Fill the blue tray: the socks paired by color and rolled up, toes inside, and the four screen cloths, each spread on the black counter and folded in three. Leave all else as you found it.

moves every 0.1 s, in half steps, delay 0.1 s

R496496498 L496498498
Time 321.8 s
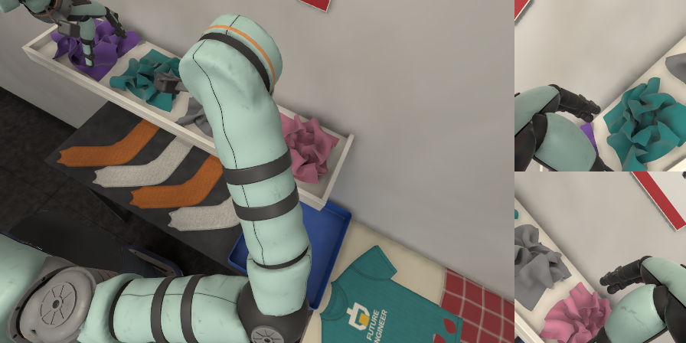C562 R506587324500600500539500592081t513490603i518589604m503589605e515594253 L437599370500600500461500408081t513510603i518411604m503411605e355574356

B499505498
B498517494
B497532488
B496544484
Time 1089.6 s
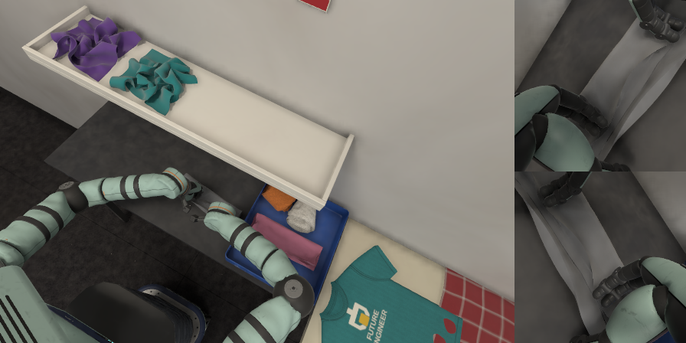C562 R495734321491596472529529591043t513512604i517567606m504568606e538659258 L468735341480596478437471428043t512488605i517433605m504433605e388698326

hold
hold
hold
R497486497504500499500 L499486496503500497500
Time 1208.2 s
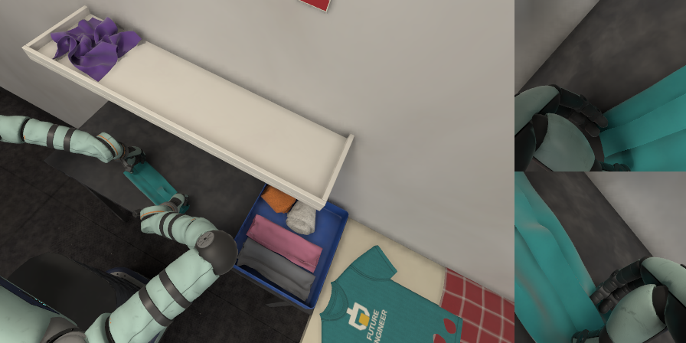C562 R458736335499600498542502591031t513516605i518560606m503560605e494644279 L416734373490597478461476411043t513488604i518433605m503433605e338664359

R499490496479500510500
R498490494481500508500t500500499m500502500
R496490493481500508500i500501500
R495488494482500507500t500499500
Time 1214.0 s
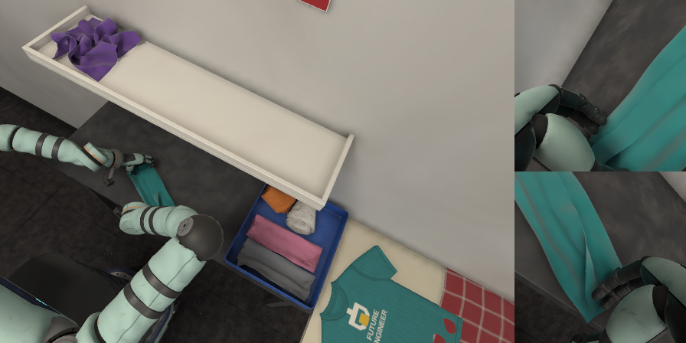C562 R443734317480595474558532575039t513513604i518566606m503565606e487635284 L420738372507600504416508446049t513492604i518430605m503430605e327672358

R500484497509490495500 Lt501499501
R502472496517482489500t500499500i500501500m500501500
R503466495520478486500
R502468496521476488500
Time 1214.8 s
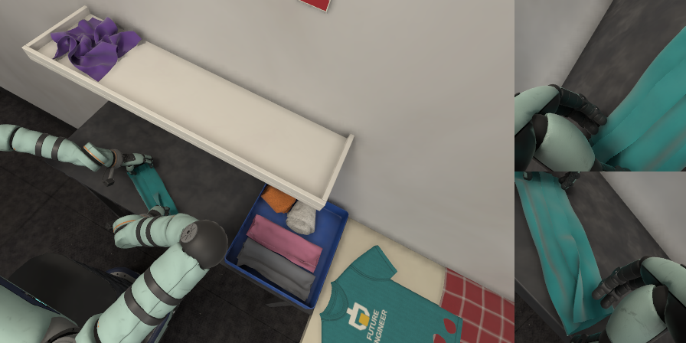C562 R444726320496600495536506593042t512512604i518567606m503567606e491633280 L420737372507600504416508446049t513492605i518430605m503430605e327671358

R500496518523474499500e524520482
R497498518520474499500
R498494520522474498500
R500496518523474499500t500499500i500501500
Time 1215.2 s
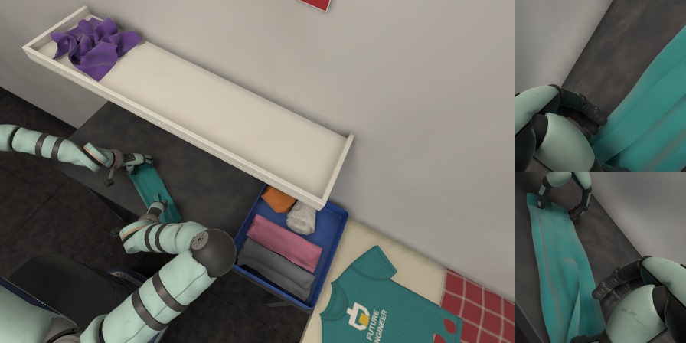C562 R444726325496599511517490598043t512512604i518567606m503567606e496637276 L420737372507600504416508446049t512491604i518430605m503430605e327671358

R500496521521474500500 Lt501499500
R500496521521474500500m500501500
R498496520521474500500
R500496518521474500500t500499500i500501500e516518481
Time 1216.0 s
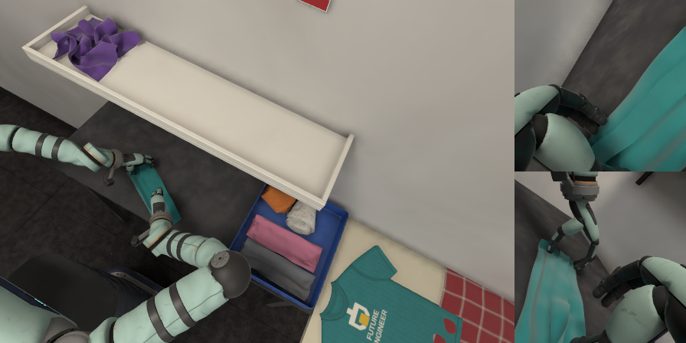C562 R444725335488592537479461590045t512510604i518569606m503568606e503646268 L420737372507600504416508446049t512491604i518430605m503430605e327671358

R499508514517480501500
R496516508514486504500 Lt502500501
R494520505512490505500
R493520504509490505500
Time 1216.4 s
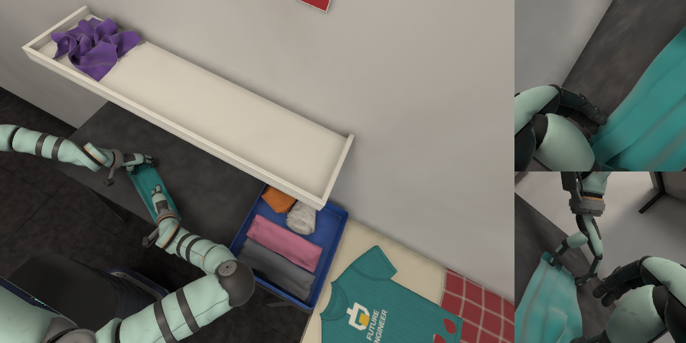C562 R443727338482587546467450580046t512510604i518569606m503569606e505654265 L420737372507600504416508446049t512492604i518430605m503430605e327671358

R493520504509488505500e500540494
R494520505509490505500
R497512503505494503500
hold
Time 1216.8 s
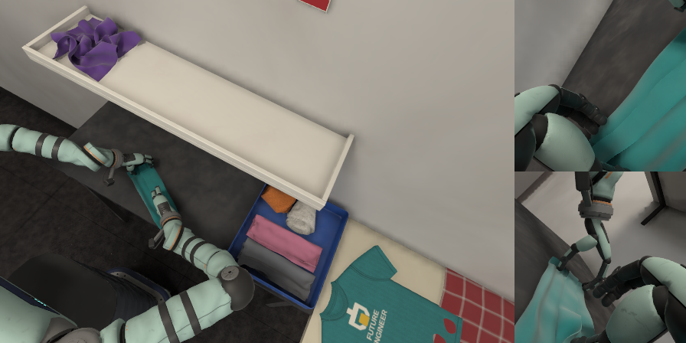C562 R442732340474582551462443573046t512510604i518569606m503569606e506664263 L420737372507600504416508446049t513491605i518430605m503430605e327671358

Lt502500500
hold
hold
R492498506 Lt502500499
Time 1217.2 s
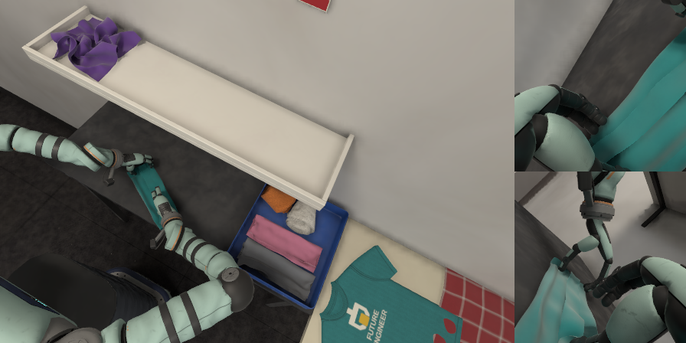C562 R442732340474582551462443573046t512510604i518569606m503569606e506664263 L420737372507600504416508446049t513491605i518430605m503430605e327671358

R488498513
R484498516
R486496514
R486496514
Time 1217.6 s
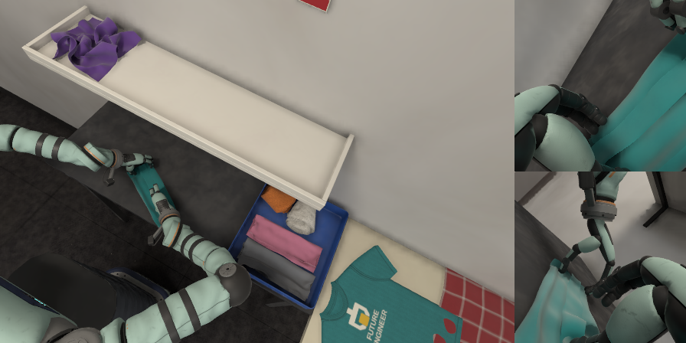C562 R439732343474582551462443573046t512510604i518569606m503569606e504665265 L420738372507600504416508446049t513492604i518430605m503430605e327671358

R487498516
R487498516 Lt501500501
R486498514
R486498514
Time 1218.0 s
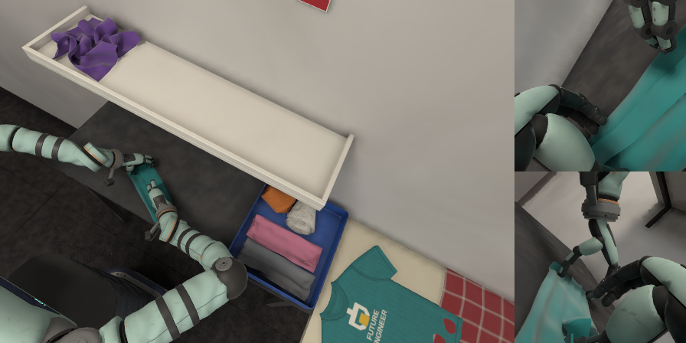C562 R437732347474582551462443573046t512510604i518569606m503569606e502666269 L420738372507600504416508446049t513492604i518430605m503430605e327671358

R486496514e487500522
R487496516e487498522
R484498516e485502520
R487498516 Lt502500500
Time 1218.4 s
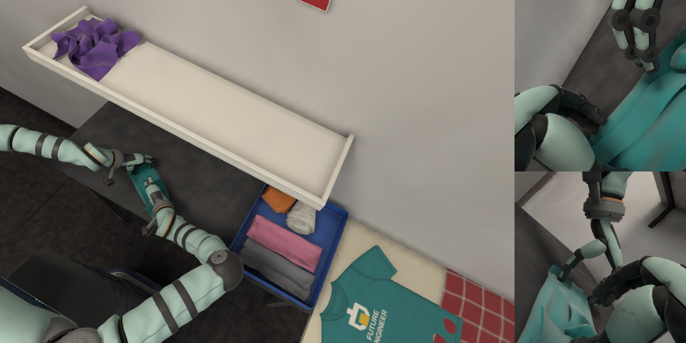C562 R434733350474582551462443573046t512510604i518569606m503569606e500666273 L420737372507600504416508446049t513492605i518430605m503430605e327671358

R487498516
R486498514
R488498513
R492496509
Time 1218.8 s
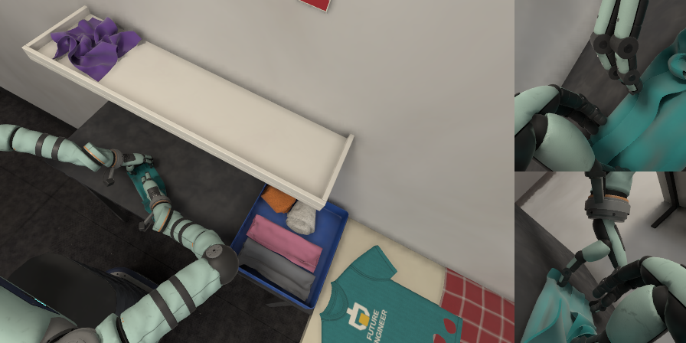C562 R431733354474582551462443573046t512510604i518569606m503569606e497667276 L420737372507600504416508446049t513491604i518430605m503430605e327671358

R497496503
hold
hold
hold
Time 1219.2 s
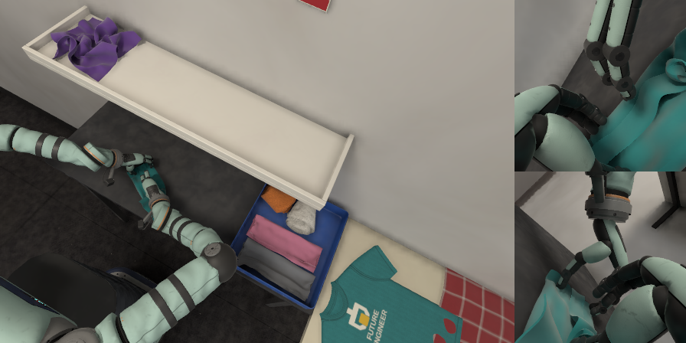C562 R430733355474582551462443573046t512510604i518569606m503569606e496667277 L420737372507600504416508446049t513491604i518430605m503430605e327671358

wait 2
R504498492
R507498486
R510498484
R510498484 Lt501500501
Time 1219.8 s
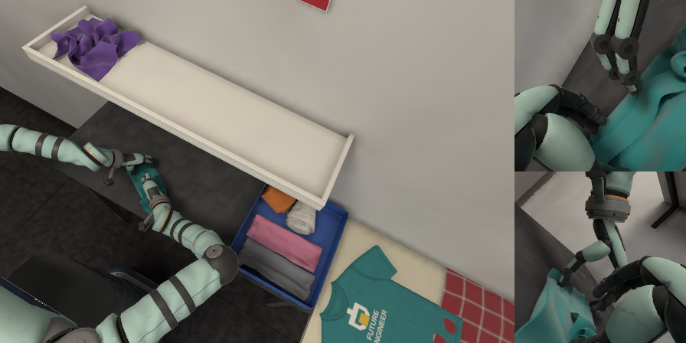C562 R431733353474582551462443573046t512510604i518569606m503569606e497667276 L420737372507600504416508446049t513491604i518430605m503430605e327671358

R508498485
R508498485
R508498485e505496493
R508498485
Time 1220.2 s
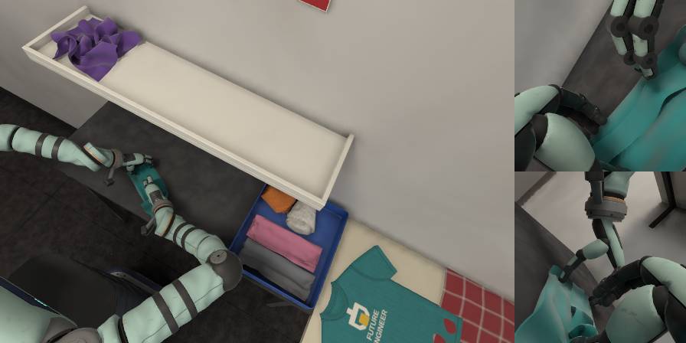C562 R434733350474582551462443573046t512510604i518569606m503569606e499666273 L420737372507600504416508446049t513491605i518430605m503430605e327671358

R507498484 Lt501499500i500503501m500501500
R506498482 Lt500495499i500506500m500503500
R506498482 Lt501492499i500507500
R504498483 Li500506499m500504499
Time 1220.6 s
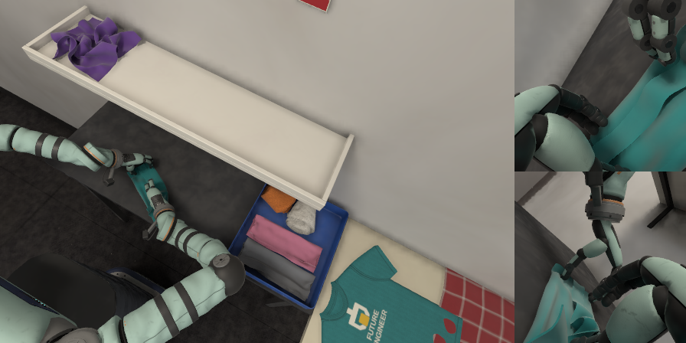C562 R435733346474582551462443573046t512510604i518569606m503569606e501666271 L420737372507600504416508446045t512490605i518433605m503432605e327671358

R498496486 Lm500504500
R494496487 Lt500497500i500502500m500504500
R493498488
R491498489 Lt500499500m500502500
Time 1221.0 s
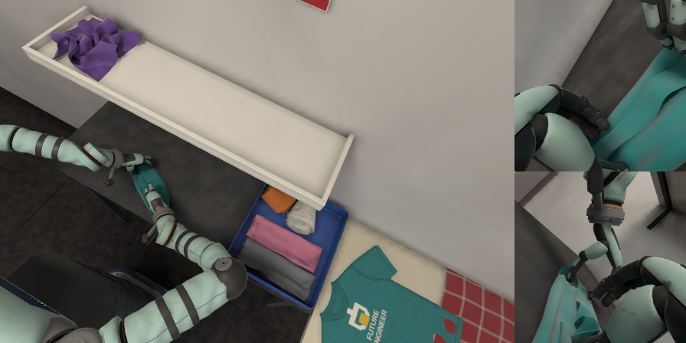C562 R435733343474582551462443573046t512510604i518569606m503569606e502666269 L420738372507600504416508446036t513485604i518438605m503436605e327671358

R491498489 Li500501500
R493498488 Lm500501500
hold
R497496497 Lm500501500
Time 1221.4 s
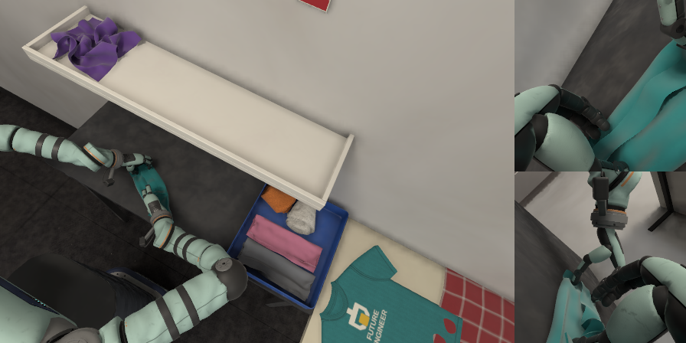C562 R433733341474582551462443573046t512510604i518569606m503569606e502666268 L420738372507600504416508446035t513485604i518439605m503437605e327671358

Lt500500501
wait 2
Lm500501500
R499492498i500499500m500499500 Lt500499499i500501500
R502482499499498498500e500478506 Lm500501500
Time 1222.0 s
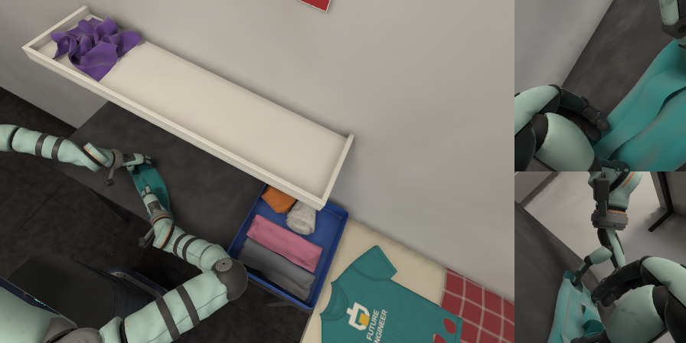C562 R433733341474582551462443573046t512510604i518569606m503569606e502666268 L420737372507600504416508446035t513485605i518439605m503438605e327671358

R502474499497496497500t500502500
R502472499496496498500t501507499i500496499m500498499 Lt500499500
R501476504495494497500t500505500i500496500m500495500
R503486516493490495500t500504500i500497500m500498500
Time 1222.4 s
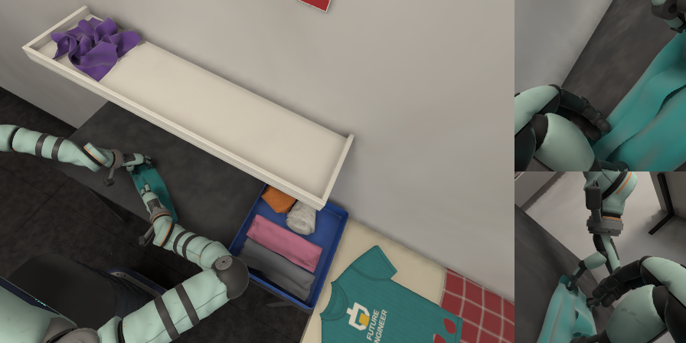C562 R434729341474583549460445573043t512512604i518567605m503568605e503661269 L420738372507600504416508446034t513485604i518440605m503439605e327671358

R502494524493488495500t500500501
R502496527493488495500t500503500i500495500m500495500
R501496526492488496500t500504500i500495500m500492500
R502494524492488494500t500505500i500495500m500495500
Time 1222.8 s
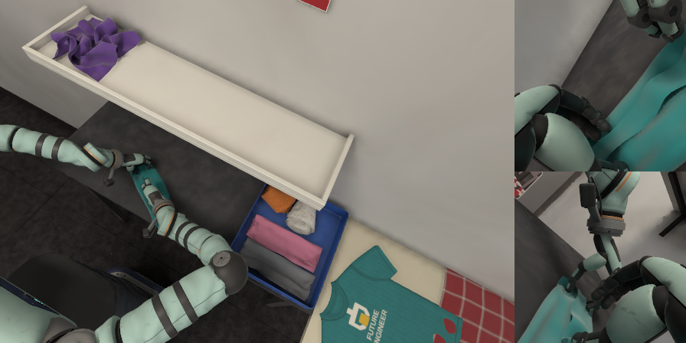C562 R434727346473587541451450572034t513516605i518562605m503563605e501657272 L420738372507600504416508446034t513485604i518440605m503439605e327671358

R503494526492488494500t500508500i500492500m500493500
R502494527493486495500t500509500i500495500m500495500
R503496519495490497500t500504500i500494500m500495500
R504498507t500504500i500495500m500495500
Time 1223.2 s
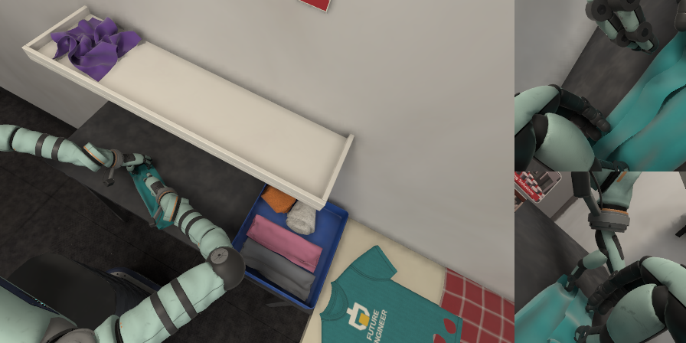C562 R435727352472590534443456569020t513523605i518556606m503556605e500659273 L420738372507600504416508446034t513485604i518440605m503439605e327671358

Ri500498500m500499500
Rt500507498i500495498m500497499
Rt500501500i500499500m500499500
R494498500493500495500i500499500m500499500
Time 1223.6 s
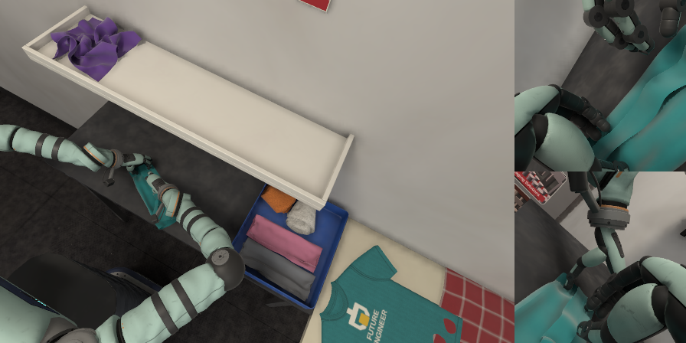C562 R435727353473590533442457569012t513527604i518551605m503553605e500660273 L420738372507600504416508446034t513485604i518440605m503439605e327671358

R494502502483502486500i500501501
R496504508475502479500t500496500i500503500m500502500
R501504510472504476500i500504500m500503500
R499504508472504476500t500496500i500505500m500504500
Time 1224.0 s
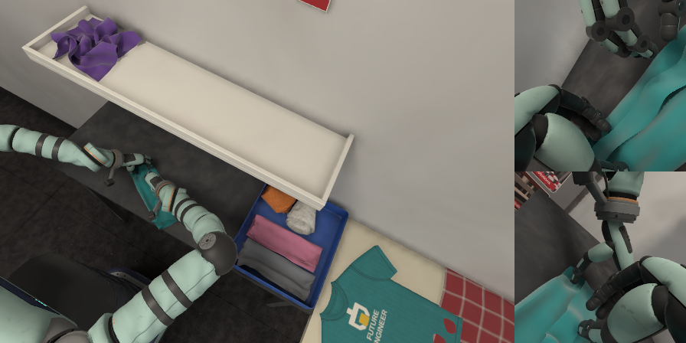C562 R435728353481596522439470573012t513527605i518551605m503552605e493648281 L420738372507600504416508446034t513485604i518440605m503439605e327671358

R499504508472504476500t500497500i500504500
R499506508472504476500t500496500i500504500m500504500
R499506508472504476500i500503500
R498508507478504480500
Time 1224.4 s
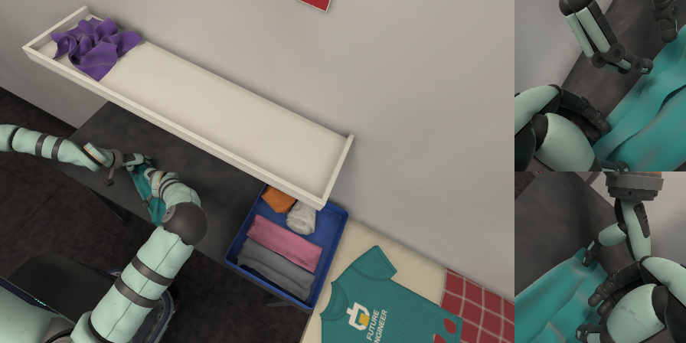C562 R436730355498600502438497579021t513523604i518556605m503556605e477635292 L420738372507600504416508446033t513485604i518440605m503439605e327671358

R498514501
R497518497497500497500t500499500
R497520497
R496518495
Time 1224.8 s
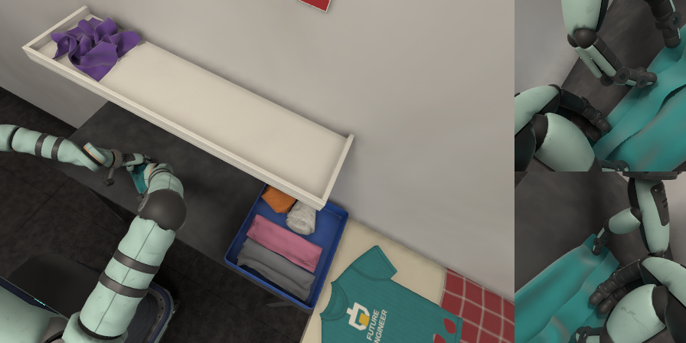C562 R435734355507599492440511579025t513521604i518558605m503558605e469634296 L420738372507600504416508446033t513485604i518440605m503439605e327671358

R492508494
R489500491
R488496489
R488496489
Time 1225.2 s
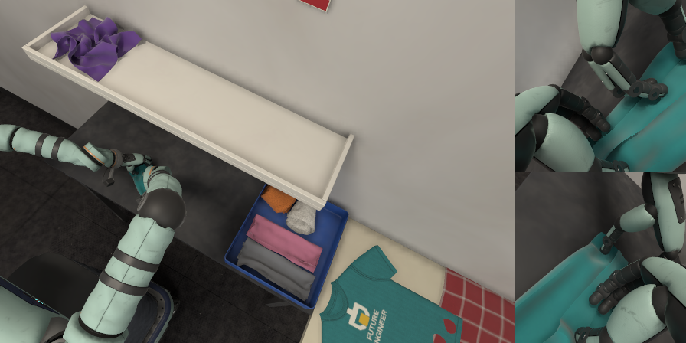C562 R434737354507599492440511579025t512520604i518558605m503558605e466634298 L420738372507600504416508446033t513485604i518440605m503439605e327671358

R488498489
R488498492
R488498492
R491498492
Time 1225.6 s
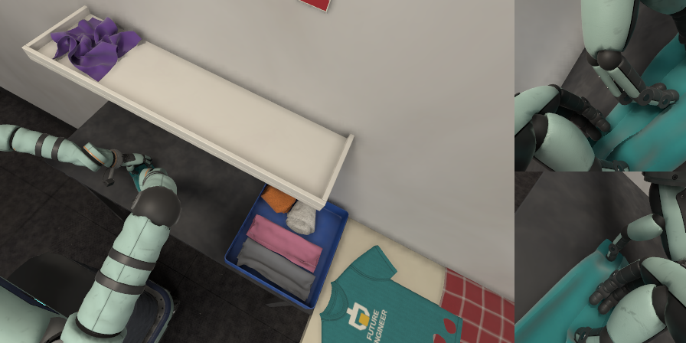C562 R431736353507599492440511579025t512520604i518558605m503558605e465633298 L420738372507600504416508446033t513485604i518440605m503439605e327671358

hold
hold
R500496497
hold
R500490497 L499496498
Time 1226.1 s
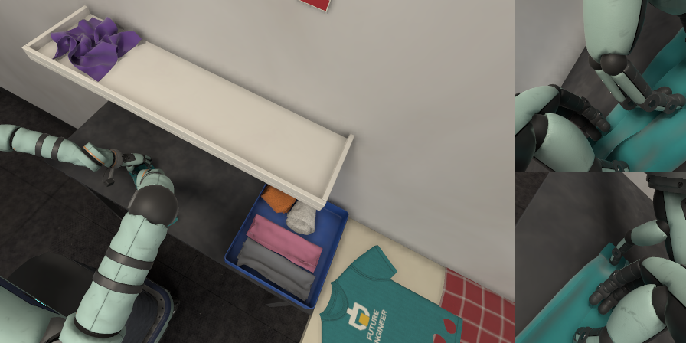C562 R430736352507599492440511579025t512520604i518558605m503558605e464632298 L420738372507600504416508446033t513485604i518440605m503439605e327671358

R500476497500504500500 L499486498500500503500
R503466497500506500500 L502478499
R502462496500506500500 L500474497498498501500
R505468491500512500500t500499500i500501500m500501500 L500478497497498503500i500499500
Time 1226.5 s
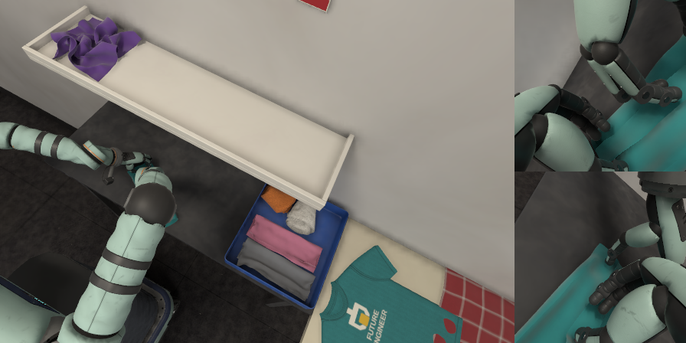C562 R430731352506599492443511581025t512520604i518558605m503558605e463627297 L420734372505600503416506446033t513485604i518440605m503439605e327669358

R513482481500524500500 L503486497498498504500t500503500i500496500m500497500
R522492476503530500500 L506492500500498503500i500494500m500495500
R525496474503534500500e479478497 L507494502498496501500t500506500i500493500m500493500
R525496474503534500500t500499500i500501500m500501500e488482495 L506496500498496501500t500503500m500495500
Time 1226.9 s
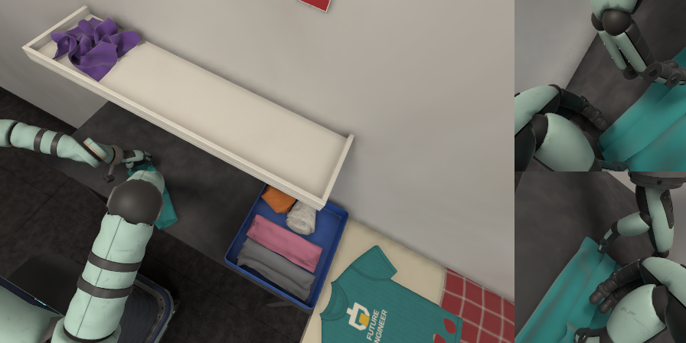C562 R434728347504600492461509592027t512520604i518559605m503559605e458620295 L421733372503600502417504444040t513487604i518434605m503435605e329667359

R525496474502534499500e489486496 L506496500500498503500t500503500
R525496474502534499500t500499500i500501500m500501500e493486495 L506496500500498503500t500501500
R524496472503532500500i500501500m500501500e503492495 L506494500498498501500
R524498472501532502500t500498500i500501500m500501500e509498495 L504496499497496503500t500499500i500501500m500501500
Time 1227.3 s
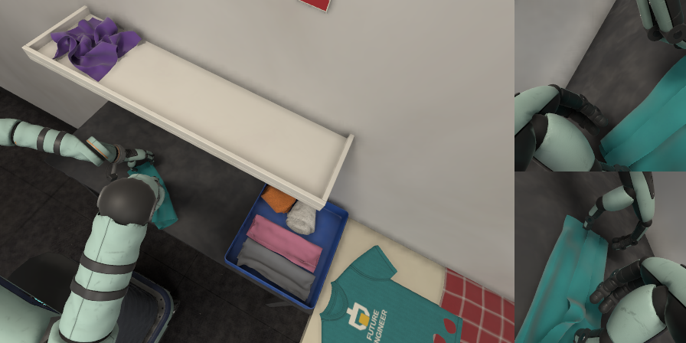C562 R439728343502600492483508598029t512519604i518560605m503560605e457617294 L422732373502600501418502443045t513490604i518432605m503432605e331666359

R525498474500534500500e509496495 L506494500
R523498475502534499500e506500498 L507494502500498503500t500498500
R519500482502534499500e503502500 L510496502500498503500t500494500i500504500m500502500
R517502486502534499500i500501500m500501500e500504503 L510500502498496501500t500499500i500501500m500501500
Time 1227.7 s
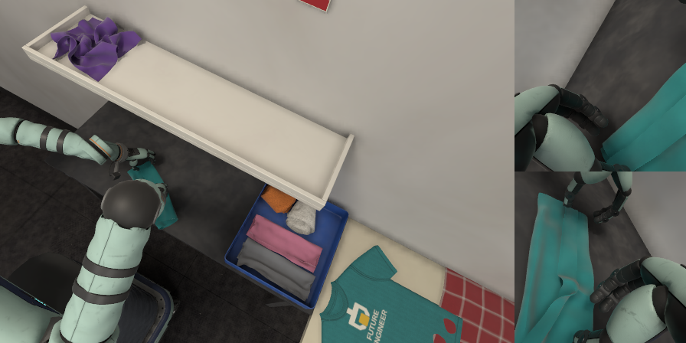C562 R444728338500600493509507599031t512517604i518561605m503561605e459615292 L423732374500600500419500441043t513488604i518433605m503433605e333666359

R515502487502534499500e503506503 L508498504t500494500i500504500m500502500
R514502488502534499500e505508503 L510498502500498500500t500499500i500501500m500501500
R514502488502532499500e508512504 L510498502500496503500t500495500i500503500m500502500
R515502487502534499500e513512503 L510498502t500499500i500500501m500501500
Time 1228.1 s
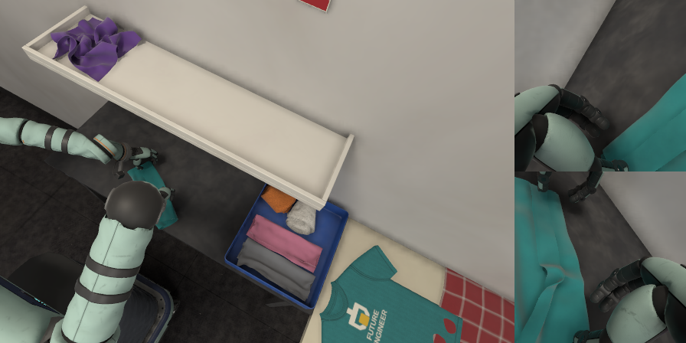C562 R448729335499600495537505593032t512517604i518562605m503562605e461617293 L426733375499600499421498439036t513484604i518436605m503435605e337666359

R517502486502534499500e513514503 L510498502498498501500t500501500m500501500
R517502489502534499500e517514501 L511498504498496501500t500502500i500501500m500502500
R517504489502534499500e518520503 L511498504i500501500
R515504487502534499500t501499500e520518502 L510498502500496500500t500499500i500502499m501500500
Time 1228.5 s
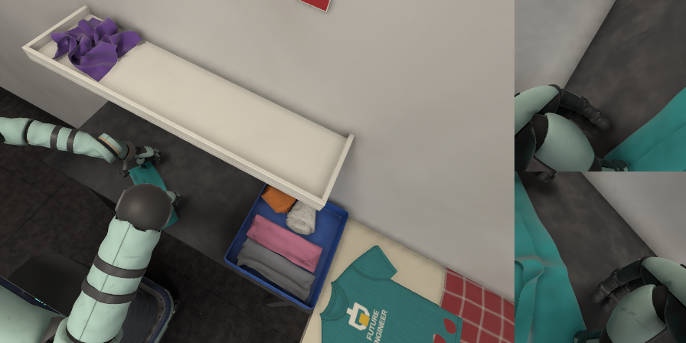C562 R452730333498600496560504580032t512517604i518562605m503562605e464620293 L428733376497600498422497437035t513485604i518437605m503437605e340666359

R515502487503534500500e517518501 L508500501t500494499i500504499m500501500
R512500490500526500500e514518501 L507498502498498501500t500499500i500501500
R505500493500512500500
hold
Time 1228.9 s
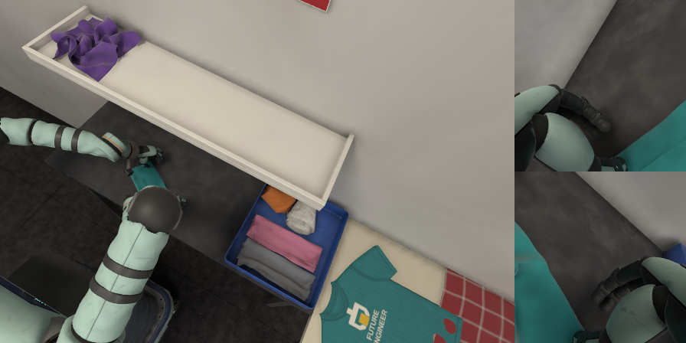C562 R455731331497600497574504567033t513516604i518562605m503562605e467623293 L430733377497600497424495436032t513482604i518438605m503437605e342666358

hold
R497506500 L500504497502500499500
R497516503e509528508 L500512497
R498518504e512534508 L500514500502500499500
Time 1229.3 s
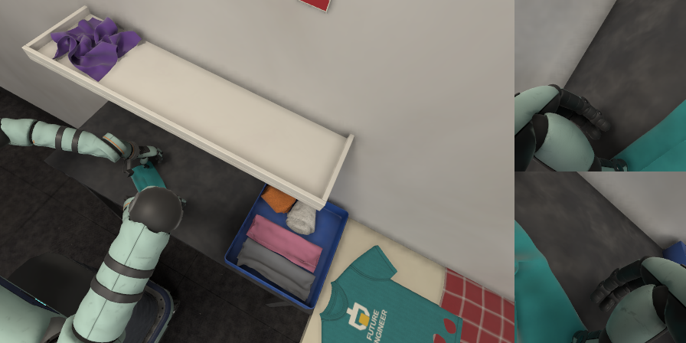C562 R454733331497600497574504567033t513516604i518562605m503562605e467623293 L430734377497600497424496436033t513483604i518438605m503437605e342667358

R498518504502500499500e512530505 L502514499502500499500
R496518501e515536506 L500512497
R496516501e514532504 L499510496502500499500
L497506497
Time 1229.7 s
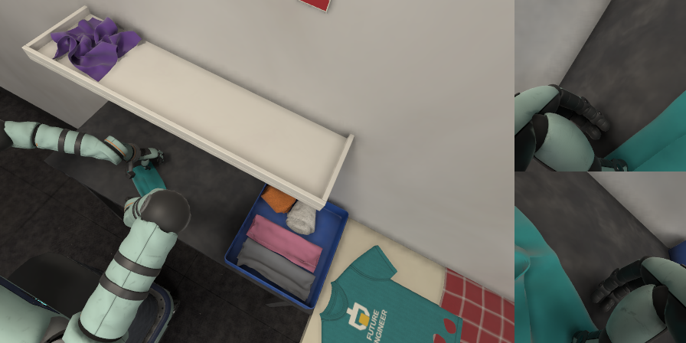C562 R454738333498600498574503567033t513516604i518562605m503562605e471631295 L430738377498600498424497436033t512483604i518438605m503437605e342670358

R499500498 L499502498502500499500
hold
R500500500
Rt500502501i500499500m500499500 Lt501499500i500501500m500502500
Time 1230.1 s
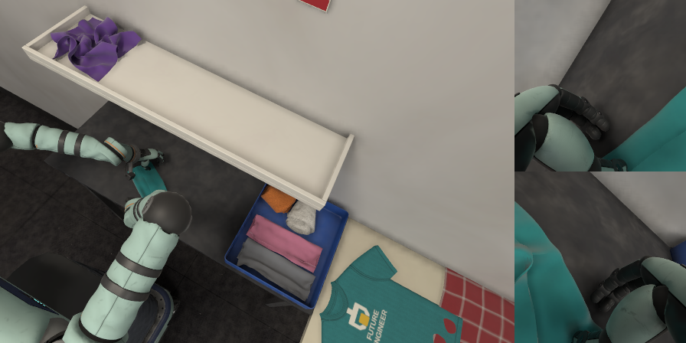C562 R454738333498600498574503567033t513516604i518562605m503562605e471632295 L430738377499600499424498436033t512483604i518438605m503437605e342670358

R499500498t500504500i500497500m500498500e507508499 L497502497t501497500i500503500m500501500
R497500497t500502500m500497500e512514498 Lt500499500m500502500
R499502496t501503500m500498500e512514498 L497502497t501498500
R499500496t501508499i500495499m500497499e513516497 L496502495t501492499i500505499m500503500
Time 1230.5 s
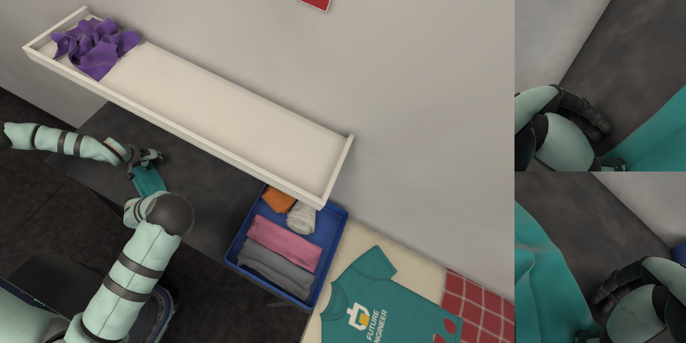C562 R453738333498600498574503567029t512518604i518559605m503560605e472633294 L430738377499600499424498436029t512481604i518440605m503439605e342670358

R496500495t501501500i500499500m500499500e513514497 Lt500497500i500502500m500504500
Rt501505499i500496499m500497499e513516497 L496502495t501497500i500504500m500501500
R499500496t500500501i500499500m500499500e515514496 Lt500501500i500501500m500501500
R498500494t500501500e515516496 L497500497t501501500
